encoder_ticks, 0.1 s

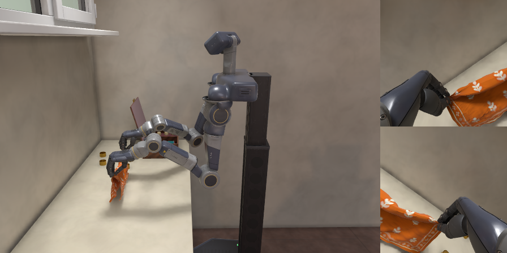R joints -4 31 -40 93 -17 -68 40, 571 31 971, 39 5 -92, 91 12 40, 0, tips 15 36 125, 22 49 125, 5 50 127, -13 47 121, -28 49 110. L joints 19 10 -2 113 9 -63 -8, 533 299 971, 40 5 -92, -91 -13 -40, 0, tips 16 -35 123, 21 -48 125, 4 -44 124, -12 -47 122, -28 -49 109. Torso joints 615. Base. Camera 67 1428 1542, 10 -95 -29, -99 -11 0
2002,2399,1594,3104,1852,1273,2506,0,15,36,125,22,49,125,5,50,127,-13,47,121,-28,49,110,2259,2163,2024,3331,2148,1336,1959,0,16,-35,123,21,-48,125,4,-44,124,-12,-47,122,-28,-49,109,615,0,0,2048

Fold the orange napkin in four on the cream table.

1991,2451,1611,3047,1881,1289,2503,0,20,80,100,19,26,113,5,35,118,-13,47,121,-27,50,109,2251,2226,2021,3279,2140,1328,1971,0,20,-69,106,18,-25,113,5,-36,119,-12,-47,122,-28,-50,109,615,0,0,2048
